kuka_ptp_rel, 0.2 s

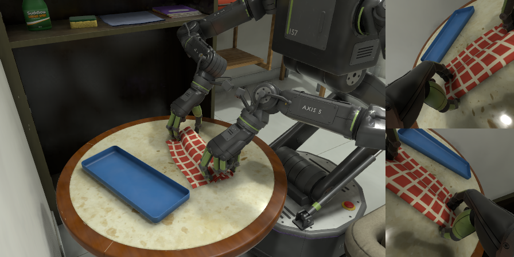R joints 58 35 -83 114 25 -80 79, 454 -79 583, 0 1 -100, 100 5 0, 53, tips 16 12 124, 24 80 125, 6 80 125, -10 40 66, -22 39 59. L joints 52 44 -75 115 27 -72 65, 466 131 584, 1 0 -100, -99 14 -1, 52, tips 15 -13 124, 24 -80 125, 6 -80 125, -10 -40 66, -22 -39 60. Torso joints 176. Base. Camera 831 655 1087, -41 -76 -51, -88 48 -1

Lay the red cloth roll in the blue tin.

R: GRIP(44.6)
R: SET_thumb({thumb_x -0.1, thumb_y 2.3, thumb_z 0.0})
R: SET_index({index_x 0.0, index_y -2.8, index_z 0.0})
R: SET_middle({middle_x 0.0, middle_y -2.9, middle_z 0.0})
L: GRIP(43.8)
L: SET_thumb({thumb_x 0.1, thumb_y -2.1, thumb_z 0.0})
L: SET_index({index_x 0.0, index_y 2.9, index_z 0.0})
L: SET_middle({middle_x 0.0, middle_y 2.9, middle_z 0.0})
